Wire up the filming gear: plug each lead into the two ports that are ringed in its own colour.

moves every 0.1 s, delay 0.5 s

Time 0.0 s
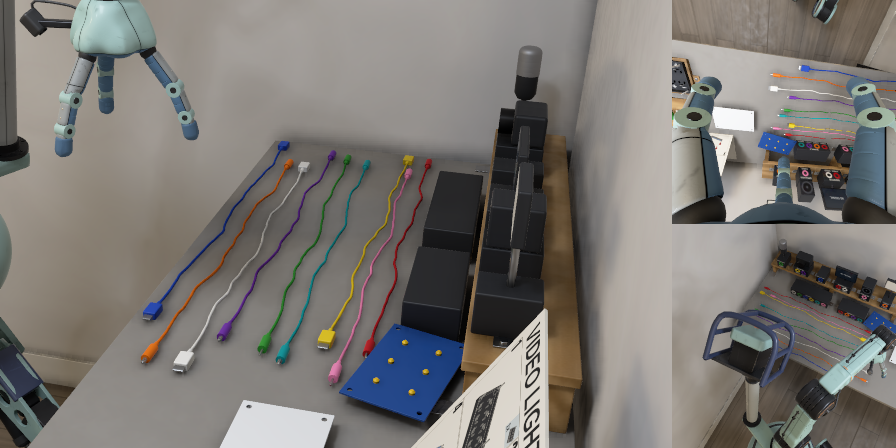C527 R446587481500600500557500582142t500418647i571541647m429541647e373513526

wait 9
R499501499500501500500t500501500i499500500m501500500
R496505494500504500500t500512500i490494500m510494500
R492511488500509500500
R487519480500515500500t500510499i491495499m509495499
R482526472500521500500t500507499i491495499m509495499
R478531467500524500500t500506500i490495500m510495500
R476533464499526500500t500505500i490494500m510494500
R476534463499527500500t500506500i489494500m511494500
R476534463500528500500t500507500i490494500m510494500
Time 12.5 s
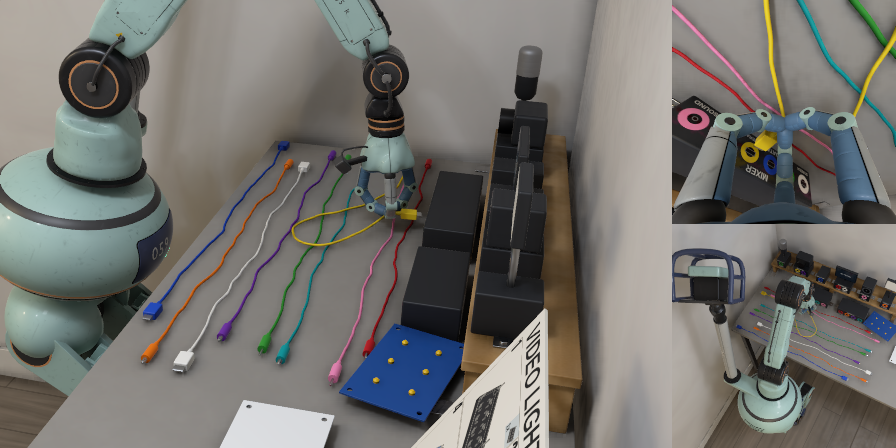C527 R534658572508600497502503600000t500495634i507504634m494505633e474529577

R501501500501500500500
R502501500
R502500500501500500500
R502500500
R502500499
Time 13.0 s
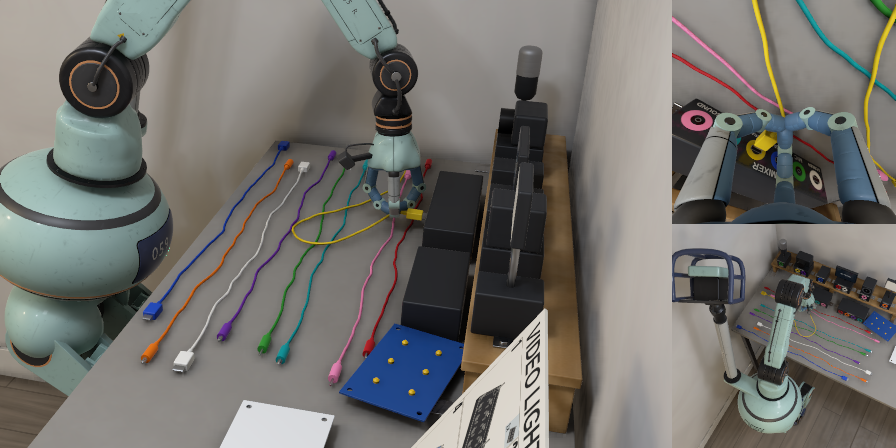C527 R535658573507600497508503600000t500495634i507504634m494505633e474530577

R503500499
hold
R503499500t500518484i477487476m523485477
R506499499t500521480i474485470m525484471
R508499498t500523477i472484465m528483466
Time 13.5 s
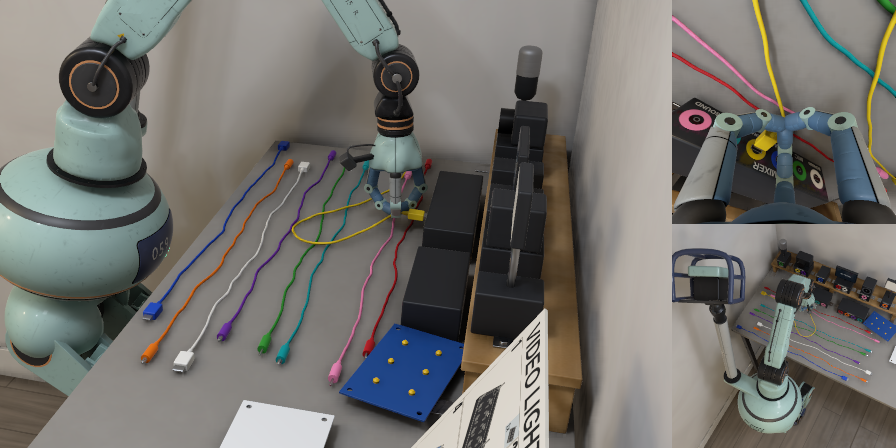C527 R536658572507600498508501600000t500495634i507504634m494505633e475530577

R510499497t500525474i470483460m530481461
R512499497t500527471i468482455m531480456
R514499497t500528469i468481452m532480453
R513500497
R512499497m532479454
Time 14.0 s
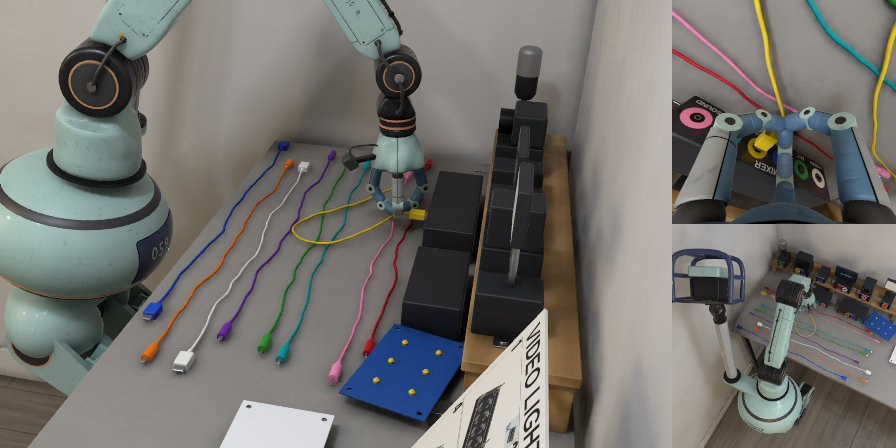C527 R537658572507600498508501600000t500495634i507504634m494505633e476531576

hold
hold
R506499499
R501499500t500527470i468480454m531479455
R500499500t500519479i474484467m525482468
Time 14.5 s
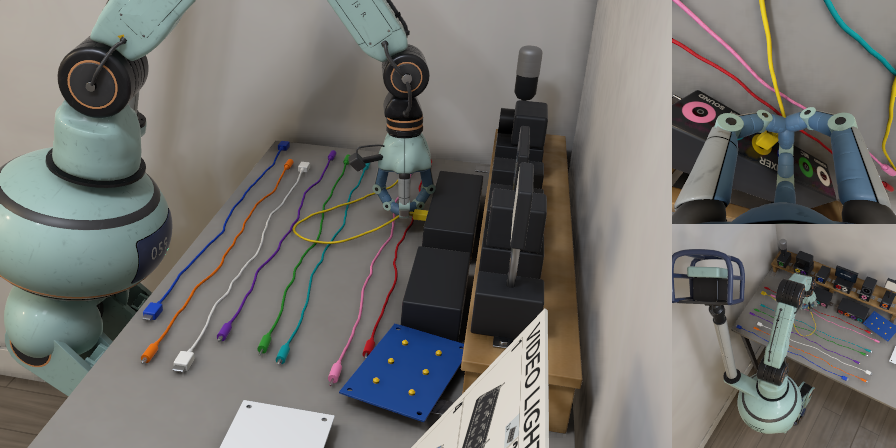C527 R539658572506600498508501600000t500496633i507505634m495506633e477532576

R500499500t500501493i491494488m507493489
R500499501t500487500i507503498m491502499
R500498500t500486500i510506499m488504500
R500498500t500487501i510508501m486505502
Rt500495500i506504502m492503502
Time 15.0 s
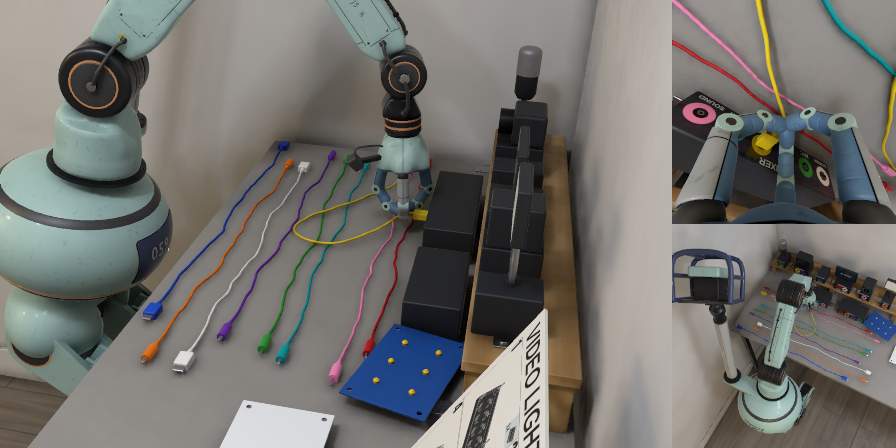C527 R539658572507600498508501600000t500496634i507505634m495506633e476531576

Ri502501500m495502501
Ri499499500
R500499500t500501500
R497492500m499500501
R494484500m500499501
